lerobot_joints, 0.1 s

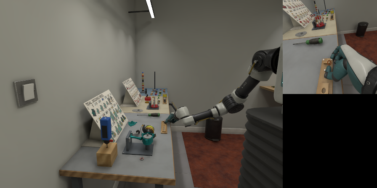R joints -4 37 69 -22 -56 153, 378 -661 808, 62 -34 -71, -48 -88 0, 16, tips 16 25 106, 17 69 107, 6 43 74, -9 40 66, -21 39 59. Torso joints 390. Base. Camera 686 526 1300, -10 -97 -21, -99 11 -2
{"j1.pos": -3.9, "j2.pos": 37.2, "j3.pos": 69.4, "j4.pos": -21.9, "j5.pos": -55.7, "j6.pos": 152.5, "grip.pos": 16, "thumb_x.pos": 16.5, "thumb_y.pos": 25.3, "thumb_z.pos": 106.3, "index_x.pos": 17.0, "index_y.pos": 69.0, "index_z.pos": 107.2, "middle_x.pos": 6.2, "middle_y.pos": 43.2, "middle_z.pos": 73.8, "ring_x.pos": -9.4, "ring_y.pos": 40.3, "ring_z.pos": 65.6, "little_x.pos": -20.9, "little_y.pos": 39.1, "little_z.pos": 59.2, "t1.pos": 389.7, "forward.pos": 0.0, "left.pos": 0.0, "turn_left.pos": 0.0}

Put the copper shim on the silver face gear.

{"j1.pos": -3.6, "j2.pos": 37.1, "j3.pos": 69.1, "j4.pos": -22.0, "j5.pos": -55.7, "j6.pos": 152.5, "grip.pos": 11, "thumb_x.pos": 17.5, "thumb_y.pos": 30.3, "thumb_z.pos": 106.3, "index_x.pos": 17.0, "index_y.pos": 65.0, "index_z.pos": 107.2, "middle_x.pos": 6.2, "middle_y.pos": 43.3, "middle_z.pos": 73.7, "ring_x.pos": -9.5, "ring_y.pos": 40.4, "ring_z.pos": 65.5, "little_x.pos": -21.0, "little_y.pos": 39.4, "little_z.pos": 58.8, "t1.pos": 389.7, "forward.pos": 0.0, "left.pos": 0.0, "turn_left.pos": 0.0}
